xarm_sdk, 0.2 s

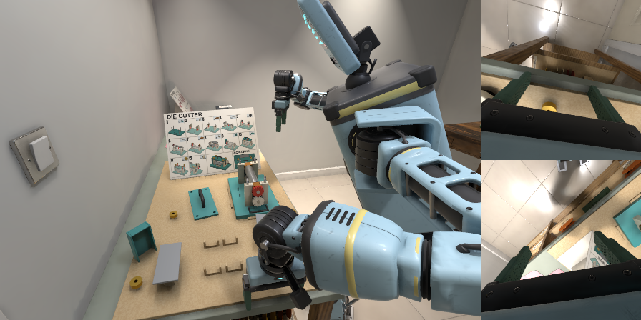R 382 -201 1042, 0 0 -100, 0 100 0, 110. L 249 499 857, 2 -3 -100, 87 50 0, 100. Base. Camera 188 816 1359, 33 -84 -43, -93 -36 -3
right.set_servo_cartesian([381.7, -200.7, 1041.7, 180.0, 0.0, 180.0])
right.set_gripper_position(850)
left.set_servo_cartesian([248.7, 498.7, 856.9, 179.9, 2.2, 119.8])
left.set_gripper_position(774)
base.move(0.0, 0.0, 0.0)

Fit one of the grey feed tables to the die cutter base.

right.set_servo_cartesian([382.6, -202.2, 1041.0, 179.9, 0.0, 180.0])
left.set_servo_cartesian([253.2, 489.5, 858.0, 179.8, 3.8, 119.7])
base.move(-0.1, 0.1, 0.0)
